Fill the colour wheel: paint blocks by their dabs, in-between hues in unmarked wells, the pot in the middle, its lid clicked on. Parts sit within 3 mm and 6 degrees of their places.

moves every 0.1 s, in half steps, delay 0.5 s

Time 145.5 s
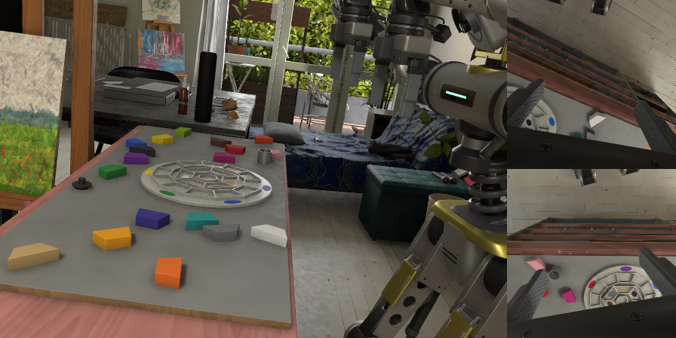C517 R552525535500600500519500402110e561482605 L562529471500600500519500402110e593486407

hold
B505500501
B517500502
B533500504
B546500506
B553500508
B553501508
B545501506
B531500504
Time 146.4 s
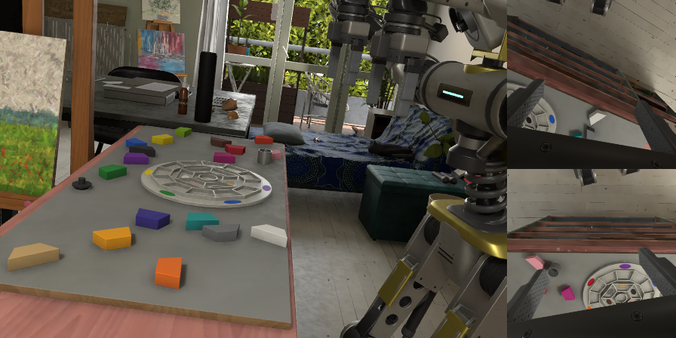C517 R546525533500600500520500402110e554482604 L556529470500600500519500402110e587486405

B515500502
hold
hold
hold
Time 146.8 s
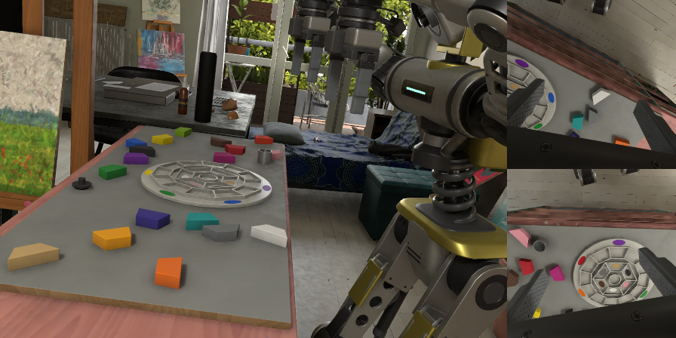C517 R523525527500600500522500402110e531482598 L535529463500600500522500402110e568486400

hold
hold
hold
R488510517502494500460 L488510497500502500460
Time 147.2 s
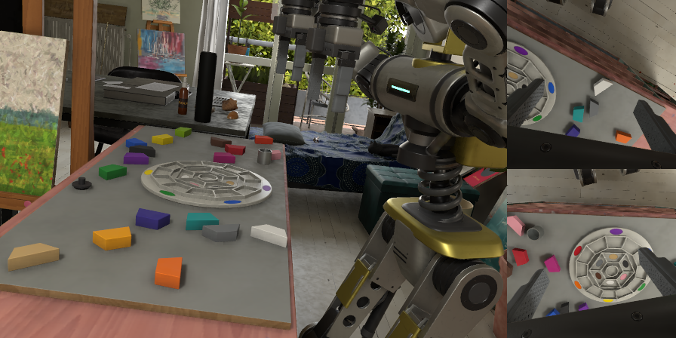C517 R520525526500600500522500402110e527482596 L532529462500600500522500402110e565486399

R472522539504486500460 L471520493500506500460
R454534560506480497460 L453532491500508500460
R446542575508476497475 L442538488500510500500
R439546581510472497500 L436544487500510500500
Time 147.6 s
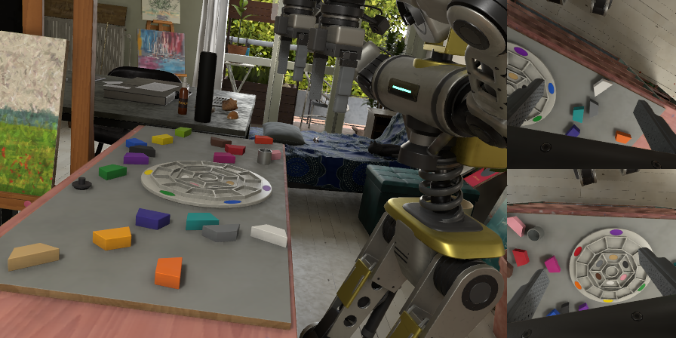C517 R520525526500600500522500402110e527482597 L532529462500600500522500402110e565486399

R437548586509470495500e513544541 L434546487500512500460
R436548588509470495500e514540537 L434546485500512500500
R438548588509470495500e514538533 L434544485500512502500
R438548588509468495500e513536529 L434546485500512502500
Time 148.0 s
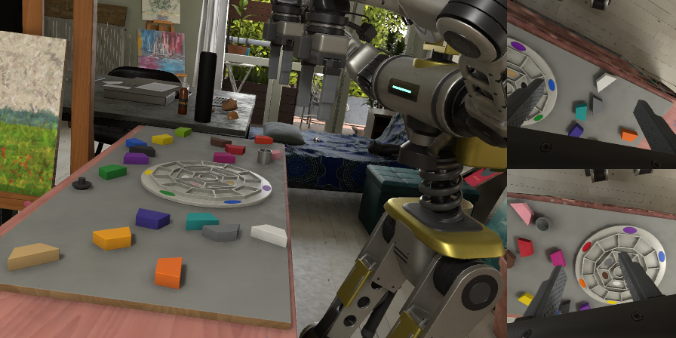C517 R511532537501600504535503406049e527490604 L523535460500600500517500401089e561490399

R436550588509468495500e510532521 L434546485500512502500
R435550586507470495500e508526515 L434546487498512500500
R435548586507470493500 L432546488498510500500
R434548588509470493500 L432546488500510502500
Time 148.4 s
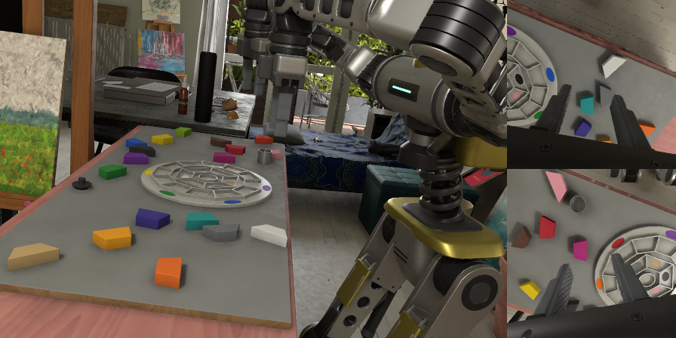C517 R498542556504599511555507417049e530500612 L509545457501600500508500400049e554496402

R433548586509470493500 L434546485500512502500e471524527
R435548586507470493500 L434544485500512500500e473520531
R433548586507470493500 L434544485500512500500
R433548586509470491500 L434546485500512502500
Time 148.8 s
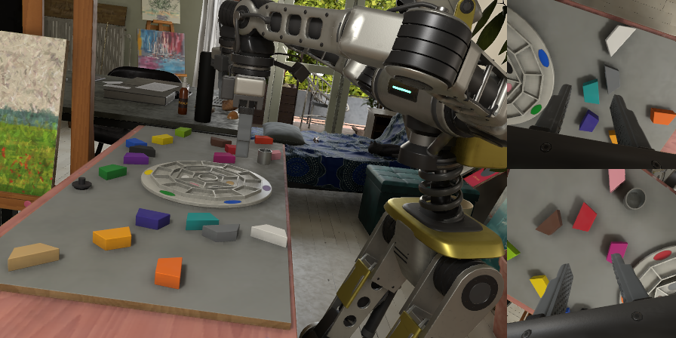C517 R484553574506598517573508432049e531506616 L494555454501600500499500400049e548502406

R433548584509470491500 L434546485500512502500
R437542580507472491500 L438540487500510502500
R444536573505474493500e466512468 L443532490500510500500
R454530556504480496500e472510469 L455528493500508500500
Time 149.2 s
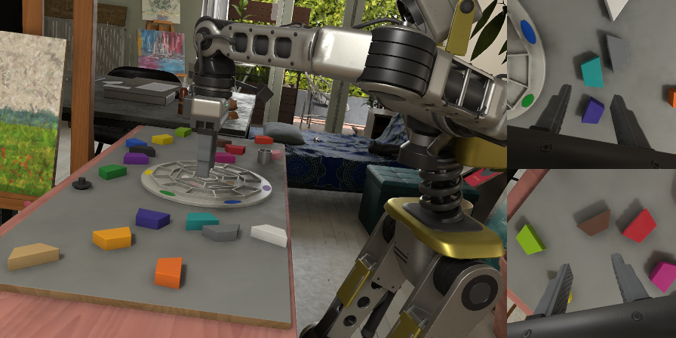C517 R470563593508597524586506449049e529510615 L480565451501600500491500400049e541507413

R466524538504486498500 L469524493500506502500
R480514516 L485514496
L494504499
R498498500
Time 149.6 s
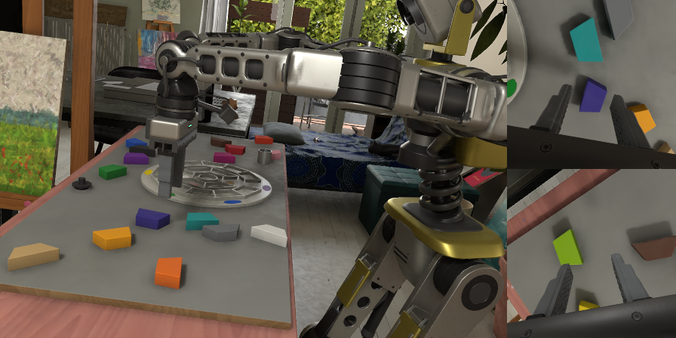C517 R458573611510595531595501468049e523513609 L467573448501600500482501402049e534515424

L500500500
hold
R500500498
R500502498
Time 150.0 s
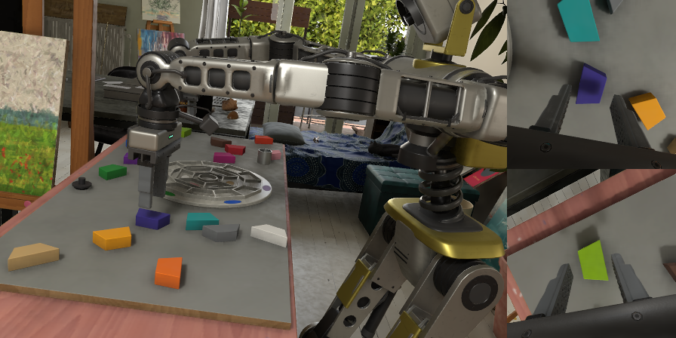C517 R453576616509594533596500474049e519515605 L463577447500600501480501402049e532518428

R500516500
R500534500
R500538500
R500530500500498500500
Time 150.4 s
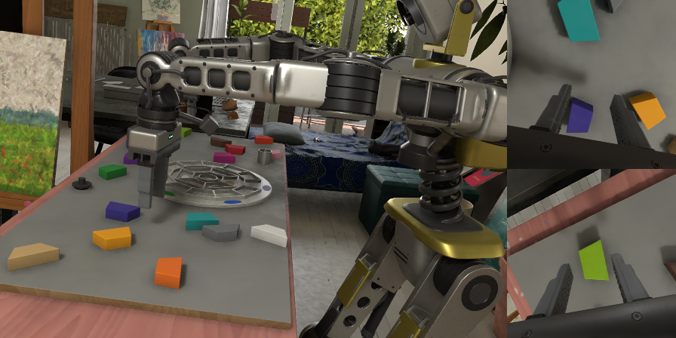C517 R453576616509594533596500474049e520515605 L463577447500600501480500402049e532518428

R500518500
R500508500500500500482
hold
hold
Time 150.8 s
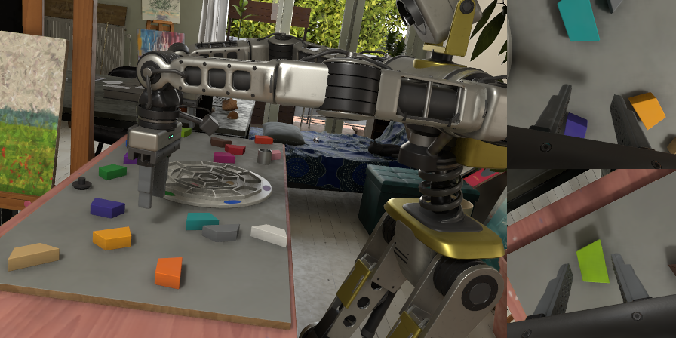C517 R453582616509594533596500474049e519517605 L463577447500600500480500402049e532518428

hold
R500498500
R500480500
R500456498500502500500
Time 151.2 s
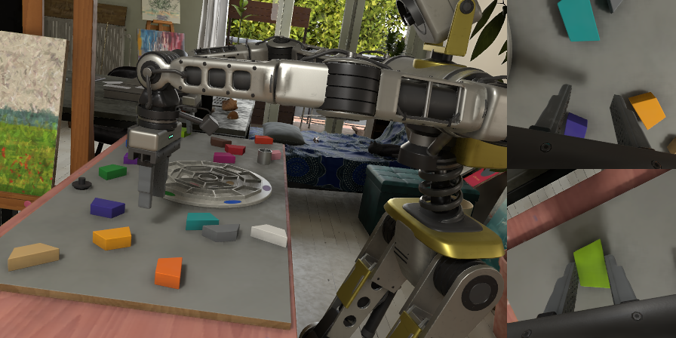C517 R453584616509594533597500474033e519518605 L463577447500600501480500402049e532518428

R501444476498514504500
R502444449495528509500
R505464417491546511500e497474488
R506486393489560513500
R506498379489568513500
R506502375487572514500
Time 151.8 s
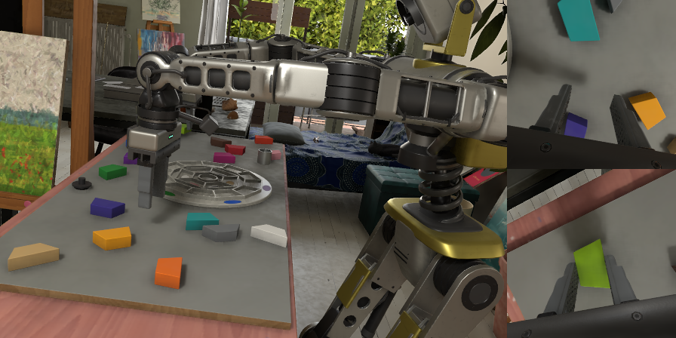C517 R453578615509594533596501472033e519515605 L463577447500600500480500402049e532518428

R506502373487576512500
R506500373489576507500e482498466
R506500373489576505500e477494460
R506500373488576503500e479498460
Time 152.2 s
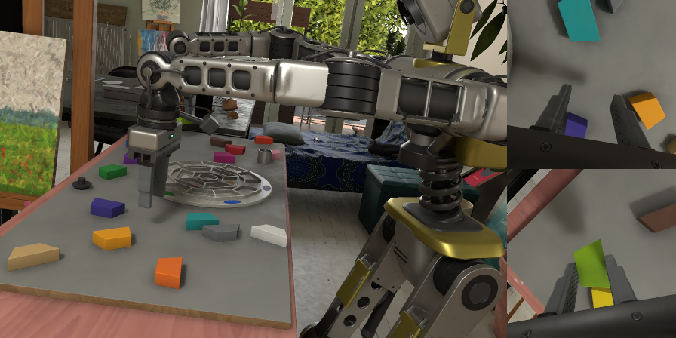C517 R454572596510597523580506440033e518512602 L463577447500600501480500402049e532518428

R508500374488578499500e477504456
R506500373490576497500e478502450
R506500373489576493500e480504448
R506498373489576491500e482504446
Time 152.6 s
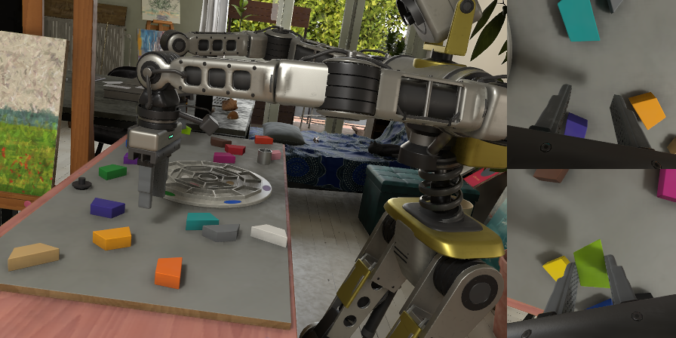C517 R456572569512599509537504407033e513512595 L463577447500600500480500402049e532518428

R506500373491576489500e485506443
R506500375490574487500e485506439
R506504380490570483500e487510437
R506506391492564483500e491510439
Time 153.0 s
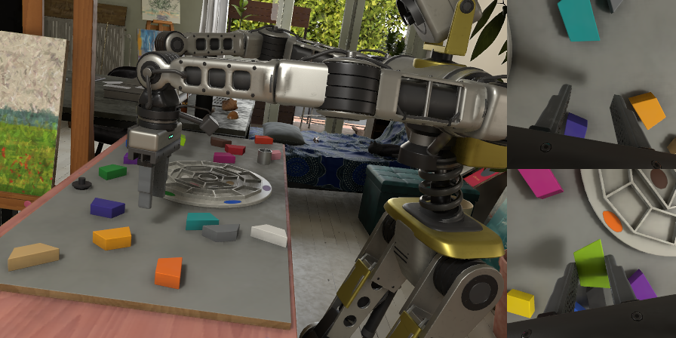C517 R457572542513599494482497402033e509513584 L463577447500600500480500402049e532518428

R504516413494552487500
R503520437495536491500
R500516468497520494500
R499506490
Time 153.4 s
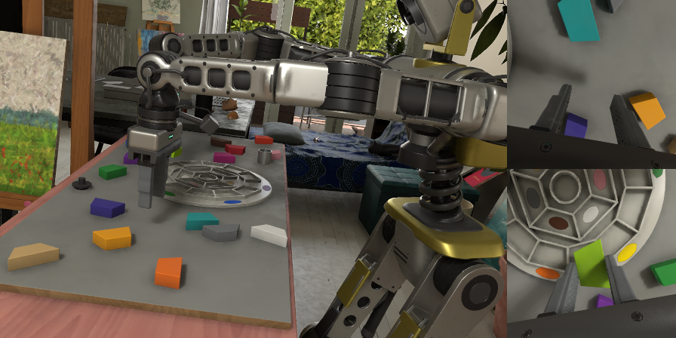C517 R459572515515597479433494426033e505514571 L463577447500600500480500402049e532518428

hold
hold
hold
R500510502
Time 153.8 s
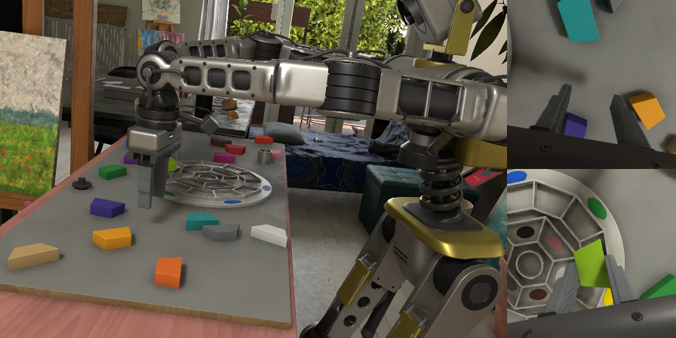C517 R460575498516594470412500453033e504517562 L463577447500600500480500402049e532518428

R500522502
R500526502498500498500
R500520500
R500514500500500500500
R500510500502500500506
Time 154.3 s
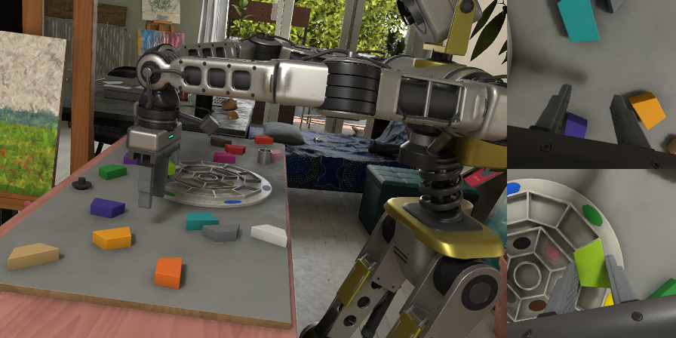C517 R459576497515594470411500454033e504517562 L463577447500600501480500402049e532518428

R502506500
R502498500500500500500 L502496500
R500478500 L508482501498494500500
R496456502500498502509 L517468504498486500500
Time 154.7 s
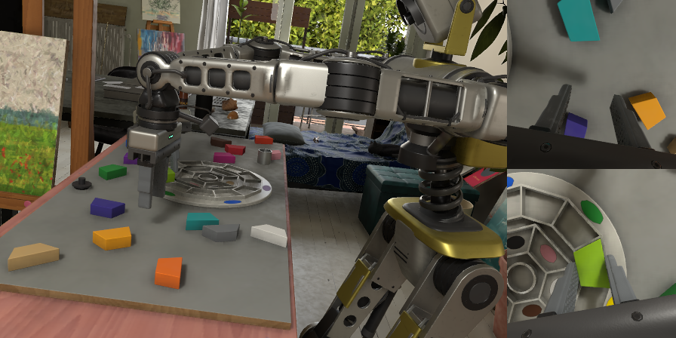C517 R460581498516594469411500454033e504520562 L463577447500600501480500402049e532518428

R492452515501484508500 L529474505500480500500
R481462530502466514500 L537488506502474500500
R469480548504448520500e502484500 L541498507500470500500e520482460
R461494561507436523500e500490498 L541500509500470500500
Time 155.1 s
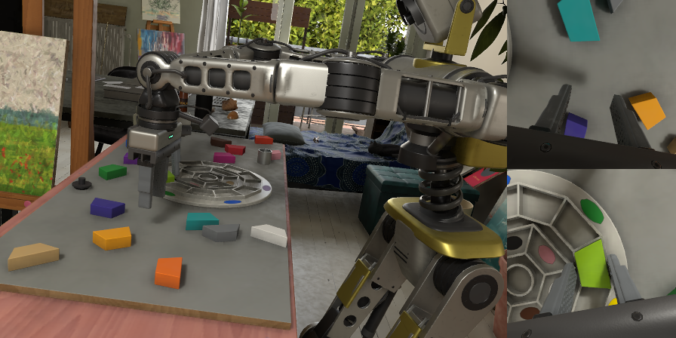C517 R460581498516594470411500454039e504520562 L463576447500600500480500402049e533517427

R458500569509426525500e500494498 L543502509500470498500
R454500572511422525500 L541502507500470498500
R454500572511420523500 L539508508502472500500
R456502570512420519500 L535514506502474500500
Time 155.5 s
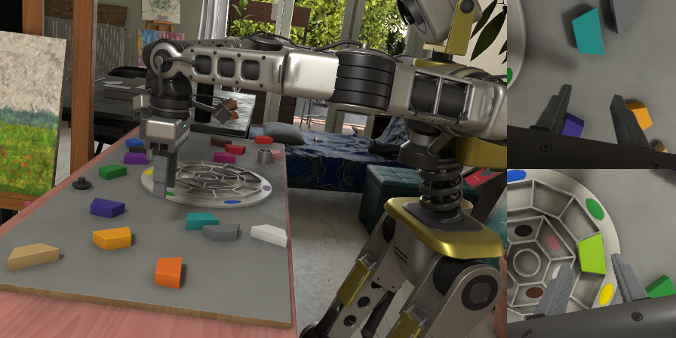C517 R457572502514595473420495440048e504515563 L470572449500600500497500400049e537513419

R457508567514422515500 L527520505500480500500
R460516559514430513500 L519524504500486500500
R469522548511444509500 L510516503
R478522533509460507500 L504506502500498498500
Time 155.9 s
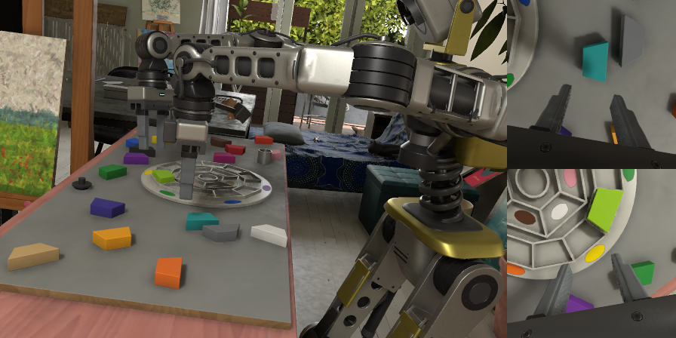C517 R447572517508599485465489407048e504515563 L478572450500600500518500402049e541511413

R488516517504480504500
R497506506502494502500
R500500500
hold
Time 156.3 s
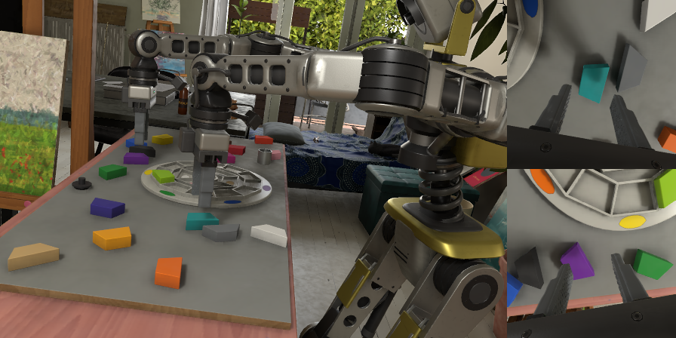C517 R439574530502600497518497402048e504518559 L484576451500600500532500405049e542512410

L500504500
L500518500
L500534498
L500536498
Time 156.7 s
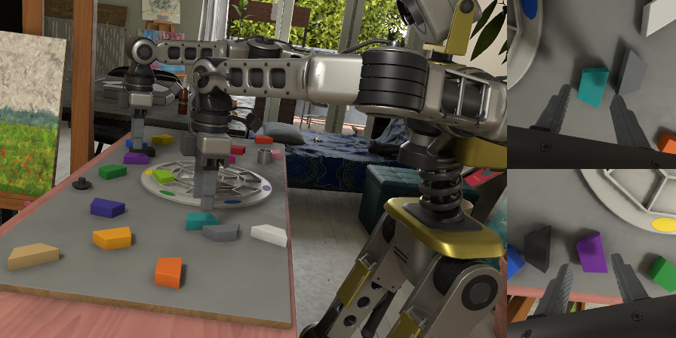C517 R437577533500600500531500405048e504519559 L484577452500600500532500405049e542512410

L500530500
L500518500
L498508500500500502482
hold
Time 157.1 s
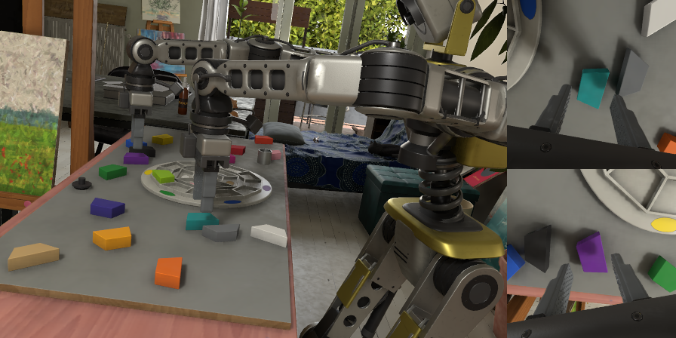C517 R437577534500600500531500405048e504519559 L484579452500600500532500405049e542514410

L500500500500500500500
hold
L500496500
L502478500
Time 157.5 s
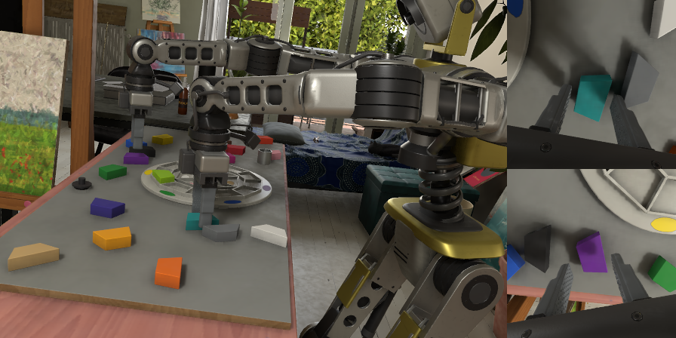C517 R437577533500600500531500405048e504519559 L484585451500600500532500405047e542516410

L500454504e502472502
L499440522500506500500
L495442547500516500500
L492462573500524500500
L491486594500530500500
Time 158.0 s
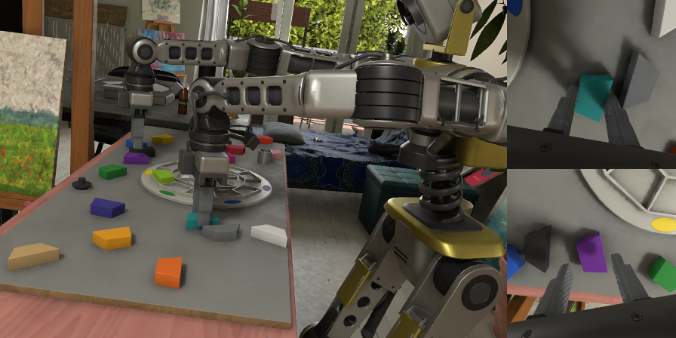C517 R437577533500600500531500405048e504519559 L484583451500600500532500405033e542515410

L492506606500534500500e464502575
L492514602500534500500e467506578
L493520579500526500500
L496522553500516500500
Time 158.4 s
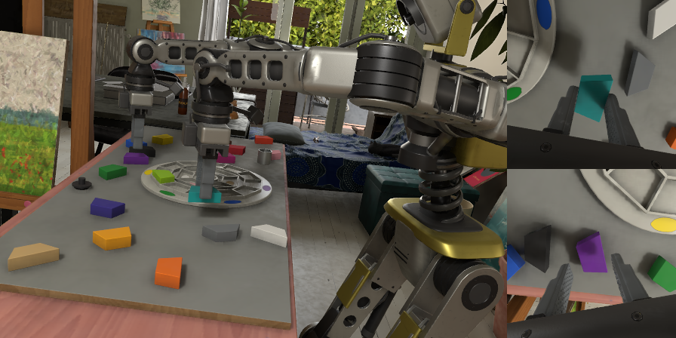C517 R437577533500600500531500405048e504519559 L483572460500600500522500402033e539510416

L497516525500508500500
hold
L500500500
hold
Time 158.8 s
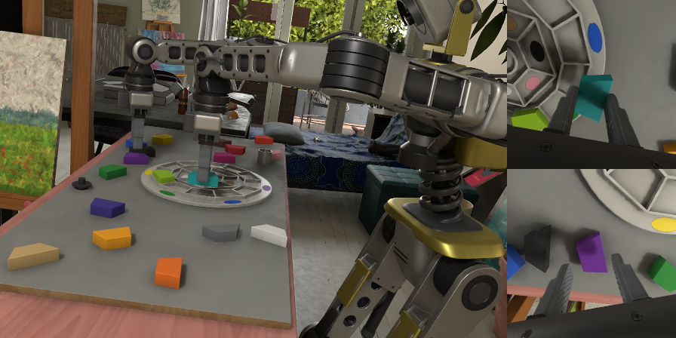C517 R437577534500600500531500405048e504519559 L481574481500600500499500400033e532512431

R500502500 L500500500
R500518500 L500512500
R500534500 L500522500
R500538500 L500524500
R500530500 L498518500500500502500
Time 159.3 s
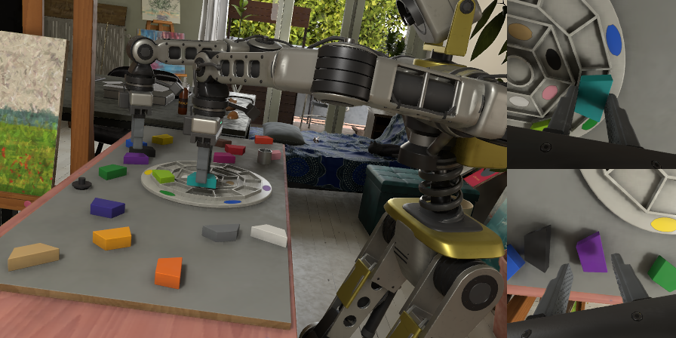C517 R437577533500600500531500405048e504519559 L481576484500600500495500400033e531513434

R500516500 L500514498
R500508498500500500483 L500512498500500500506
hold
hold
